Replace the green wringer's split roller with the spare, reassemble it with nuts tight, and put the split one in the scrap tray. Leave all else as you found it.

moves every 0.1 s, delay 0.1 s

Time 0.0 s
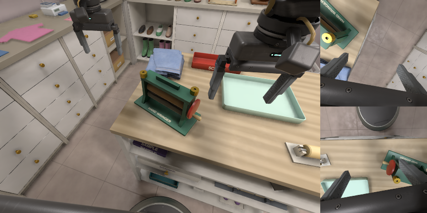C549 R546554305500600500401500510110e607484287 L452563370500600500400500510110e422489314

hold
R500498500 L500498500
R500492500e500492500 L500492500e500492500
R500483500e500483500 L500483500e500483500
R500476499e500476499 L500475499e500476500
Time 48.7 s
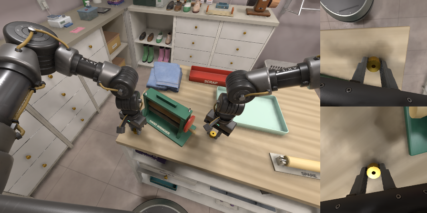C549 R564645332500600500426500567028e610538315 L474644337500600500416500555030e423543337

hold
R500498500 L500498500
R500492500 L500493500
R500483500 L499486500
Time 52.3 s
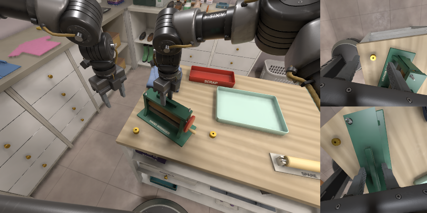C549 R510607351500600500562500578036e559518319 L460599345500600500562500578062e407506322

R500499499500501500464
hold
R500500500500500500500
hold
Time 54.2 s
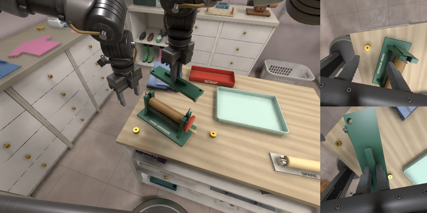C549 R519583359500600500573500568013e561503312 L476598346500600500562500578062e420505325

R545506534500520500500 L552500502
R542511532501519500500 L550500501500500499500
R538518529501519499500 L550501502
R532529525500519499500 L548502502
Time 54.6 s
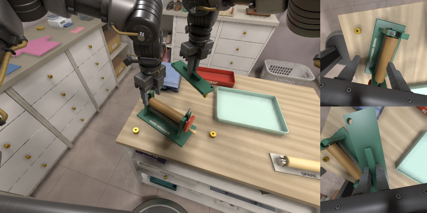C549 R537587373499600500589501546013e565509316 L497598347500600500562500578062e440507328

R526539520500519500500 L543503502
R522547516500520500500 L531503501
R519550514501520500500 L520502500
R513551510501515499500 L509501500
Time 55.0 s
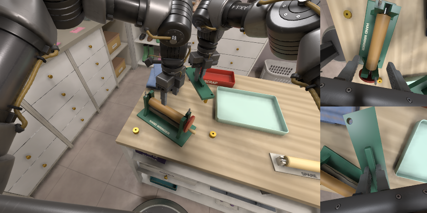C549 R548604381500600499598501519013e567522321 L513599347500600499562501578062e456510327

R507552506500511499500 L502500499
R502550503
R499544501500502500500
R499532499
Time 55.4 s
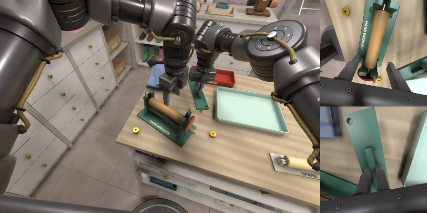C549 R551625384500600499600500506013e567538324 L514600347500600500562500578062e459510327

R500522498
R500510499
R499504500
R499501499
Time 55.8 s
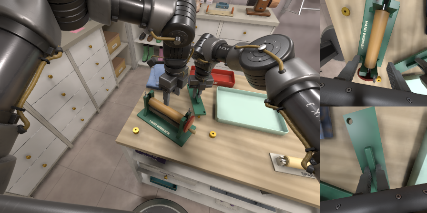C549 R551634384500600500600500506013e567545325 L514599347500600500562500578062e458510327

hold
hold
hold
L500506500
L500515500e503506502
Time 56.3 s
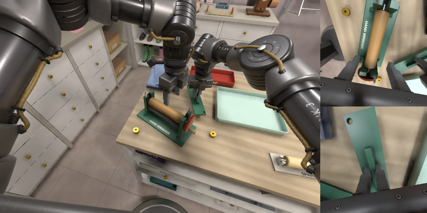C549 R551634384500600500600500506013e567546325 L514600348500600500562500578062e459511328

L500530500
L500541500
L500546500
L500542500
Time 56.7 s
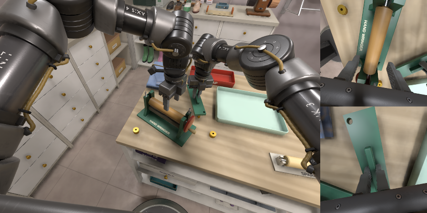C549 R551634384500600500600500506013e567546325 L514610348500600500562500578062e460516330

L500530500
L500520500
hold
L500503500
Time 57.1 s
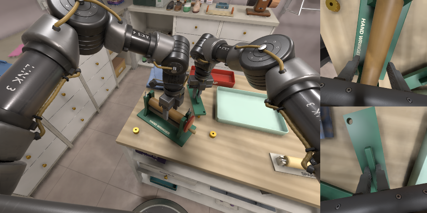C549 R551634384500600500600500506013e567545325 L514624348500600500562500578062e461526333

L500500500
R500502499500500500518 L500500500500500500469
hold
hold
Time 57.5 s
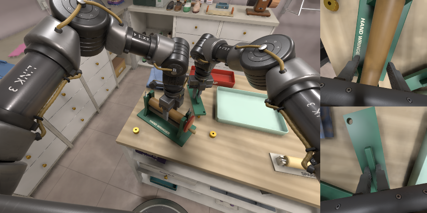C549 R551634384500600500600500506013e567545325 L515624348500600500562500578062e461527333

hold
hold
R500499500
hold
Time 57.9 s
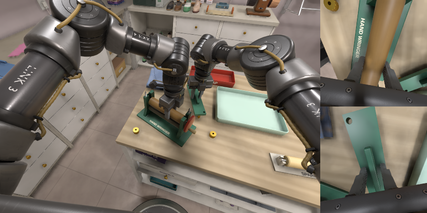C549 R551634383500600500600500506031e567546325 L514624348500600500562500578040e461526332

hold
hold
L500493500
L500485500
L500471500
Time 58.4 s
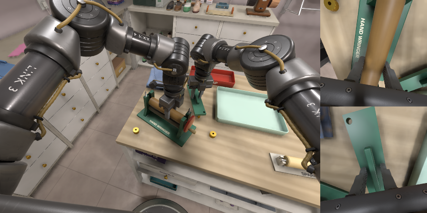C549 R551634383500600500600500506031e567546325 L514624347500600500562500578040e461526332

L500460499e497470491
L500454499
R500498499 L501453499
R500493500 L500455499
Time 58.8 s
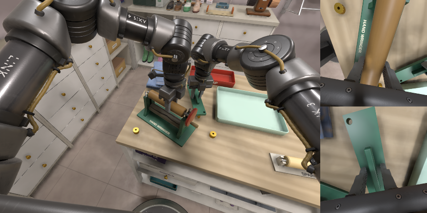C549 R551634383500600500600500506031e567546325 L514610348500600500562500578040e460516329

R500484500500500500532 L498456500
R497470498500498500500 L494461500
R494458494500494500500 L486466499
R485454487500487500500 L472479498
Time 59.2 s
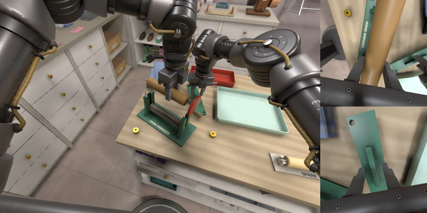C549 R551628383500600500600500507047e568541324 L514593347500600500562500578040e457506325

R476456479500480500500 L458491497e460489500
R469460474500477500500 L448501497e452494501
R466462472499476500500 L444503498e448497500
R465466471499476500500 L445504497e448500498
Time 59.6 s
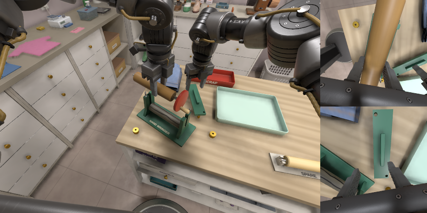C549 R542610376500600501595500530063e571525322 L499588347500600500563500578040e443501324

R464471469499476500500 L445503497e450500495
R462481466500477500500 L445503496e450501493
R460490465500477500500 L446503497e451502490
R460498467499480500500 L448503497e455503488
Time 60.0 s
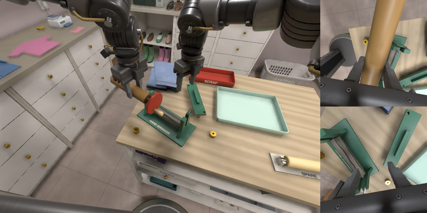C549 R528599364500600500580500560063e568514318 L476590346500600500562500578040e421501323

R463503469499482500500 L452503497e458504487
R473503477500489501500 L464502498e469503490
R484502485500495501500 L478500499e482501493
R493501493 L491499499
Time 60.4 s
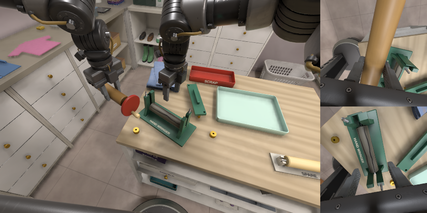C549 R514599352501600500563499578063e563511317 L458592345501600500563500578040e405503318

hold
hold
L500498500
hold
